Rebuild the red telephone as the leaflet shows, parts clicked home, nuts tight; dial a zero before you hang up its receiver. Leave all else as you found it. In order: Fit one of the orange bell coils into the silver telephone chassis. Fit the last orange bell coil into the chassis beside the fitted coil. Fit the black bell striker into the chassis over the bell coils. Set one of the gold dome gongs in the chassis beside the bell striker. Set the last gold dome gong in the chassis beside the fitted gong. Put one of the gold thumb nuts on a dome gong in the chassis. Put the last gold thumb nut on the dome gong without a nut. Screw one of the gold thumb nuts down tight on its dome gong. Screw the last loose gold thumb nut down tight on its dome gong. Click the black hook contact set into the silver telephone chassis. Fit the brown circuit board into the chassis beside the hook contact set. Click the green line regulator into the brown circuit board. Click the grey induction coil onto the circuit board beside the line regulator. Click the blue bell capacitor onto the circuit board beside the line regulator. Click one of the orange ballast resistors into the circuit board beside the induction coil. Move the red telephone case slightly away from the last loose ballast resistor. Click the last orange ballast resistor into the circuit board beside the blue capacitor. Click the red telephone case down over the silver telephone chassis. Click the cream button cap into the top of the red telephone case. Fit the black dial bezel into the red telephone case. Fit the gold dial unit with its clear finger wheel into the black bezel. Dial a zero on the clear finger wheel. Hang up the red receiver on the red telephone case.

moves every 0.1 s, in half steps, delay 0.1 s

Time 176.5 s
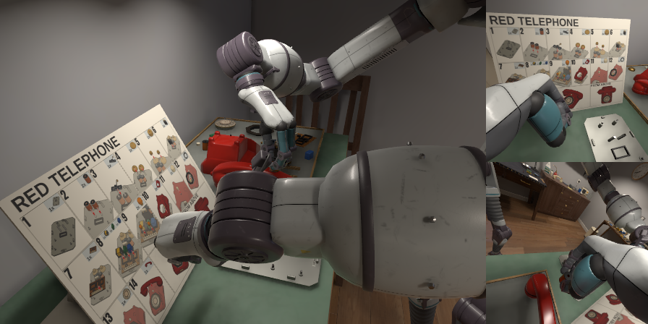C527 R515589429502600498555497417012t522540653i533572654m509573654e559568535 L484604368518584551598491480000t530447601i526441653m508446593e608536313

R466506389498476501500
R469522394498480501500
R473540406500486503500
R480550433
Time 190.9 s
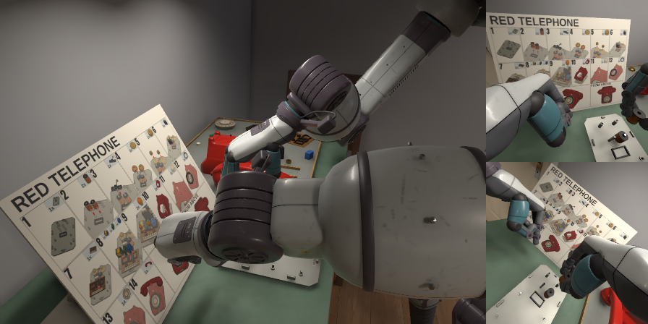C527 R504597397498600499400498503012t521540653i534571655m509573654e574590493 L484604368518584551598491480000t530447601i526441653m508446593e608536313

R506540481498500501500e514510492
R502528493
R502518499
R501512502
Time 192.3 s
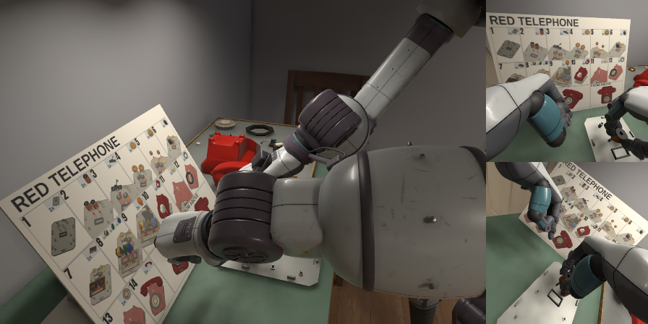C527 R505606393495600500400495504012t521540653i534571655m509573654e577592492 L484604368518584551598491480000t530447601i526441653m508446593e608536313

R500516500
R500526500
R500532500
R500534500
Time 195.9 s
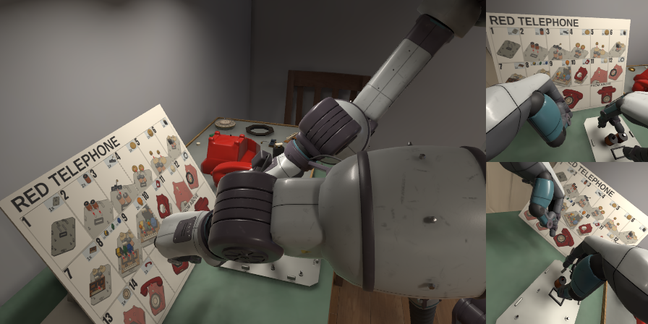C527 R505609393495600501400495505054t520510657i529610658m507556626e578592493 L484604368518584551598491480000t530447601i526441653m508446593e608536313

Rm501500478
Rm501499490
Ri499501500
hold
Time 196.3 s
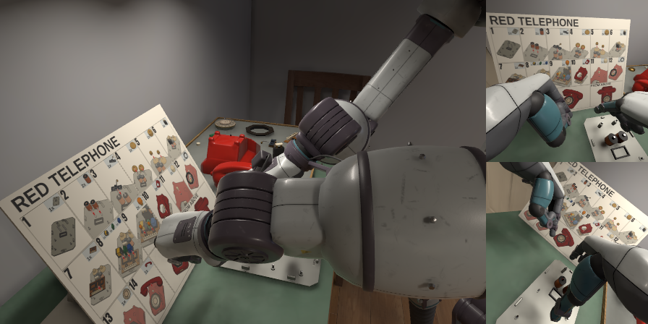C527 R505609393495600501400495505085t522486652i522629652m508555594e578592493 L484604368518584551598491480000t530447601i526441653m508446593e608536313

hold
hold
hold
R501484504t500508502i500498501 L507490500500500503500
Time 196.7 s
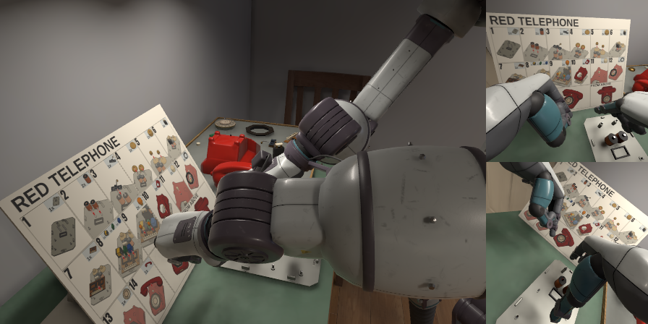C527 R505609393495600501400495505086t521486652i521629653m509554593e578592493 L484604368518584551598491480000t530447601i526441653m508446593e608536313

R502468516t500511502i500495502 L513480498502500509500
R507456547500496500500t500513502i500492502e490494544 L526482495505500524500
R512458581500490500500t500512500i500490501e495496581 L540496493508500538500
R515466608500482500500t500510500i500491500e505496615 L545506494512500546500
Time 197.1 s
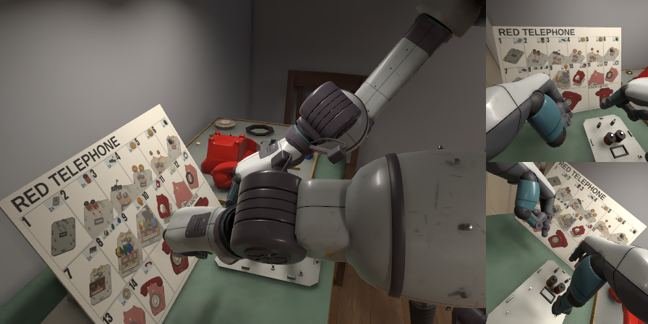C527 R506601402494600500400494501067t522500654i522619656m509554593e577592502 L488601367504585553598507480000t530447601i526441653m508446593e620539306

R517478621500472500500t500509500i500493499e514492641 L542510494513498548500
R516488627500466500500t500509499i500493499e520482656 L538520494511498549500e594586500
R516494627502462499500t500509496i500491500e526468664 L532528496510498547500e584594520
R516494627502460499500t501510489i500490496e533452670 L524530495511500542500e571602542
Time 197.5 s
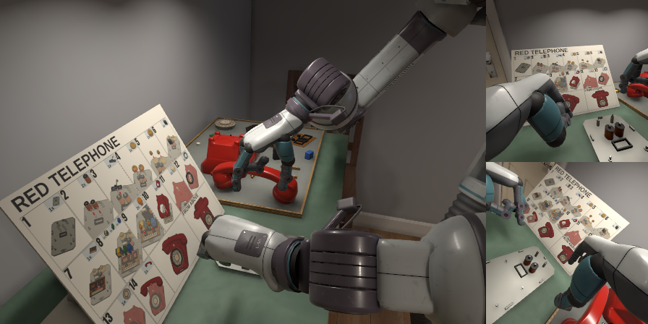C527 R510598429494600499403494478049t522512652i522609655m509554593e581588534 L495604366475577558589542482000t530447601i526441653m508446593e639556305

R516496627499460498500t502510483i501489490e538436673 L516534495510500535500e556610563
R516500627499460498500t502508484i502490485 L512536496507498522500
R516498627499460498500t501507490i502491485 L506530498
R516496623499462498500t500508496i502492490 L500518500
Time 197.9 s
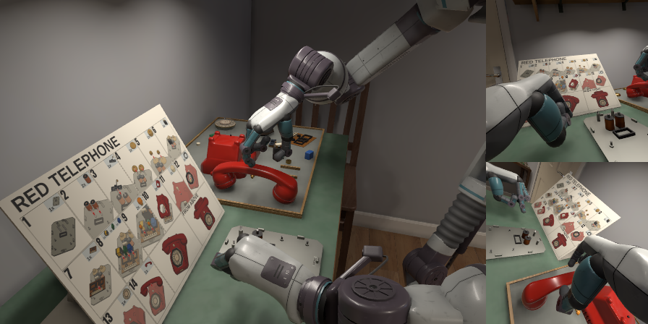C527 R513597455494600498414493450030t524524635i524594640m509554593e590571570 L497610365462570561581557485000t530447601i526441653m508446593e648572315

R516498617499464498500t500509499i502491496 L500516503
R513498609499466498500t500509500i501490499 L500510500
R512498601499468498500t500505500i501490500
R511498596498470497500t500503500i500495500
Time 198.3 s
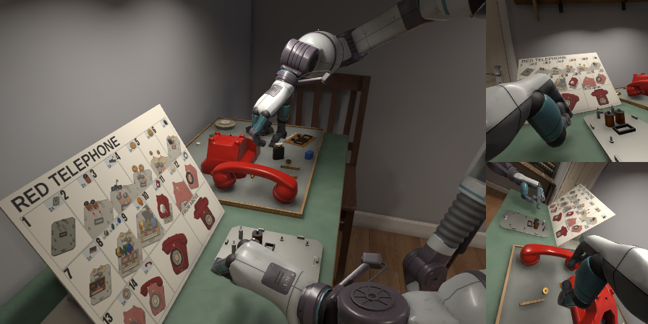C527 R516596479494600497429493429014t524534634i526582636m509554593e598543597 L497612365462569561581557485000t530447601i526441653m508446593e648573316

R510498585498474497500t500505500i500496500 L500500500
R507498574499478498500t500497499i500498499m500500499
R507500567500480500500i500499500
R506498562499480498500t500499500i500499500
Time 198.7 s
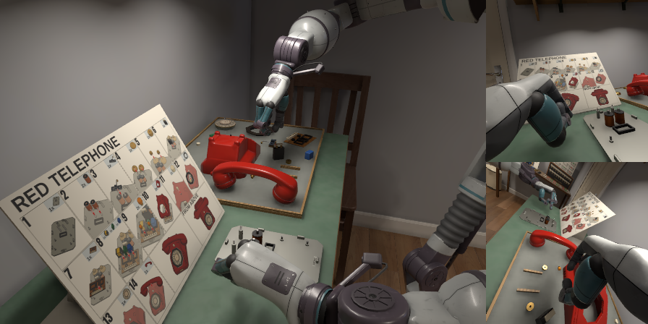C527 R519596495495600495443493418013t524533633i526579635m509554593e599509608 L497612366462569561581557485000t530447601i526441653m508446593e648573316

R508500561499482498500t500503500e469344498
R506502562502482499500t500504500m500500501e480376490
R505502564502482499500t500500499e499424496 Le501498504
R506502562499484498500t500502499i500497499m500500499e514462502 Le501502502
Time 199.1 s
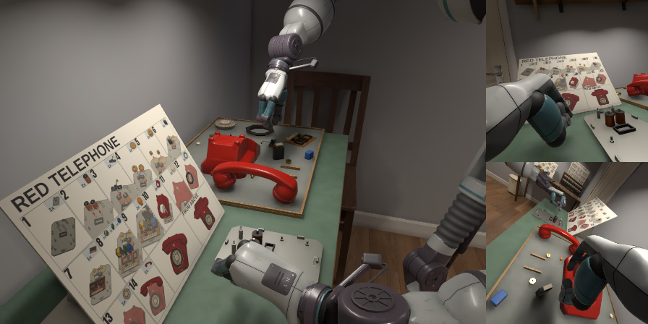C527 R520596508496600495456494411010t524536633i526578635m509554593e595482607 L497612365462569561581557485000t530447601i526441653m508446593e648573317

R507506567499484498500t500502500i500500499m499500500
R509514580500482500500t500501500i500499499m500500499
R512524591500482500500t500501501i500502501m500500501
R512534578500488500500i500501501
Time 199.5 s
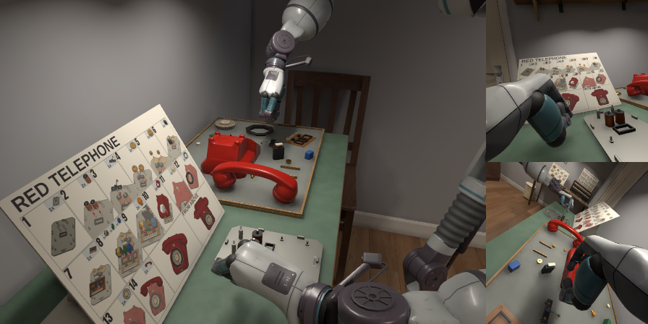C527 R522599525497600493467493406008t524537633i526577635m509554592e600478608 L497612365462569561581557485000t530447601i526441653m508446593e648573317

R509542556502494499500
R505542534
R502532516
R501520504
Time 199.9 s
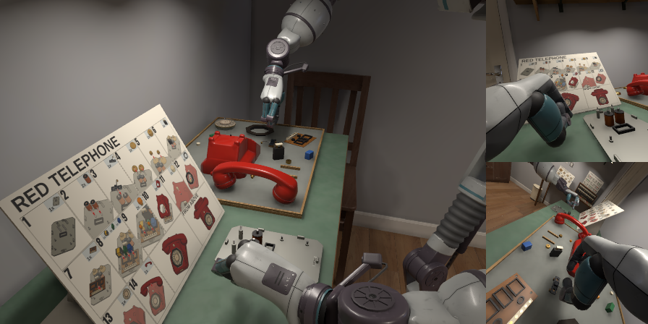C527 R523607533498600493470493405008t524538633i526578635m509554593e600481609 L497613366462569561581557485000t530447601i526441653m508446593e648573317

R500512500
hold
hold
R500500500
hold
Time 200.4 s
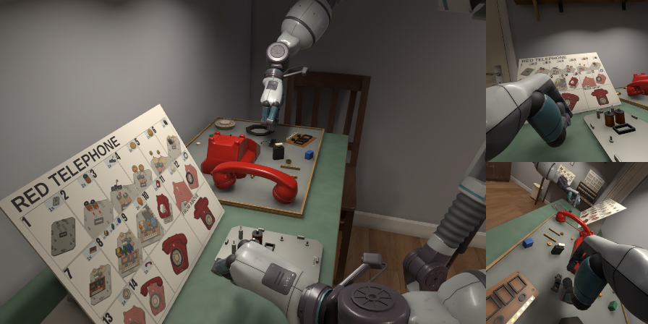C527 R523609533498600494470494405008t524538633i526578635m509554593e600483609 L497612365462569561581557485000t530447601i526441653m508446593e648573317

hold
R502518499500498500500
R500536497
R500546497497498500500
R499542498
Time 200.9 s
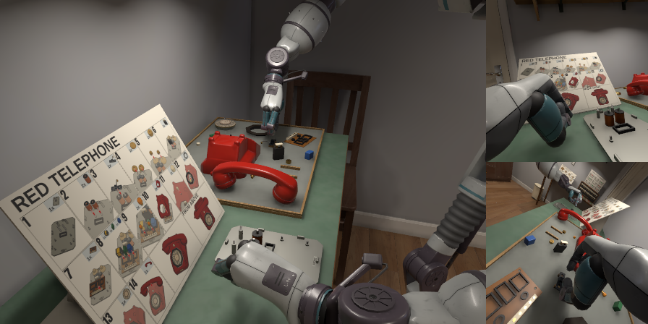C527 R524615532498600493471493405008t524538633i526578635m509554593e599488609 L497613365462569561581557485000t530447601i526441653m508446593e648573317

R500532500
R502520499
R503510500
hold
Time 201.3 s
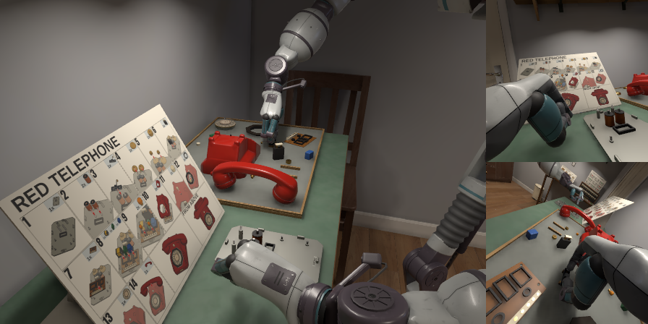C527 R524620532498600493471492405008t524538633i526578635m509554593e598493609 L497612365462569561581557485000t530447601i526441653m508446593e648573317

hold
Rt500502500i500498500
Rt500505500i500495500
hold
Rt500504500i501495500
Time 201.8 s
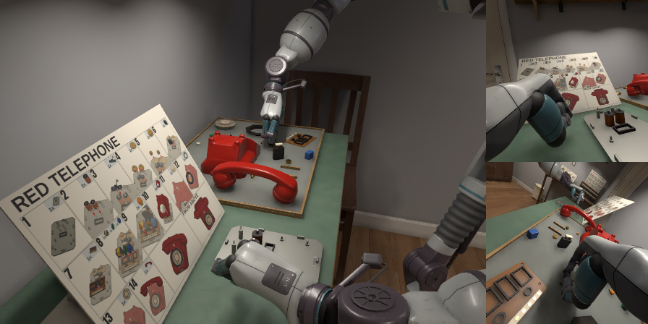C527 R524620532498600493471492405002t524542633i527574636m509554593e598493609 L497612365462569561581557485000t530447601i526441653m508446593e648573317

Rt500503500i501495500
Rt500503500i501495500
Rt500503500i500495500
Rt500500499i500499499
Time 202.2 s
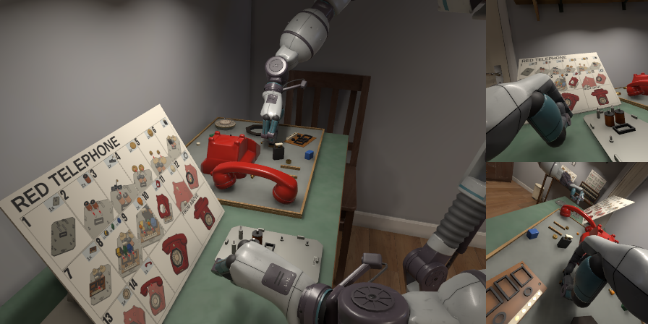C527 R524620532498600493471492405000t524544634i527570636m509554593e598492609 L497612365462569561581557485000t530447601i526441653m508446593e648573317

Rt501503498i501497498m500500497
Rt501505496i501495496m500499496
Rt501504498i501496498
Rt501506498i501495498m500500496
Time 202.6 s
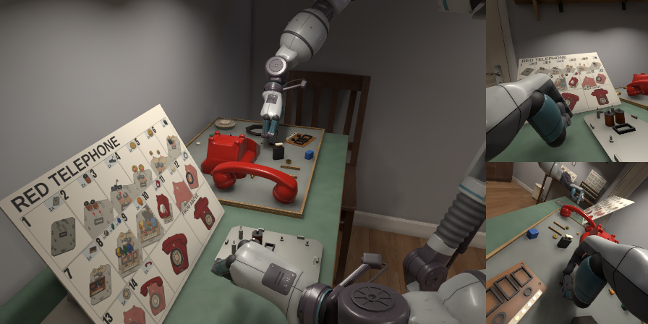C527 R524620532498600493471492405000t524544633i527569635m509553590e598492609 L497613365462569561581557485000t530447601i526441653m508446593e648573317

Ri501494498m500500496
Rt501507497i501494497m500500496
Ri501493497m500500496
hold
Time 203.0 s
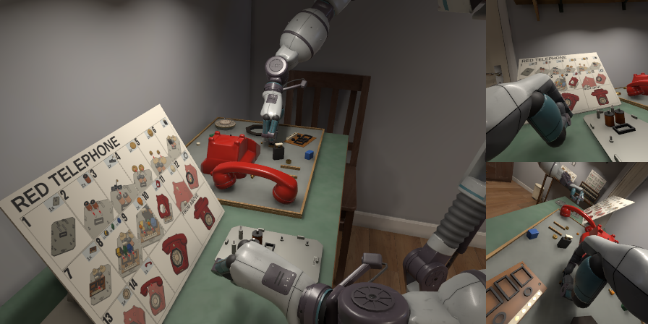C527 R524620532498600493471492405000t524544633i528569636m509554585e598492609 L497612365462569561581557485000t530447601i526441653m508446593e648573317

Rm500500496
R500500500
R500490500m500501497
R499480498
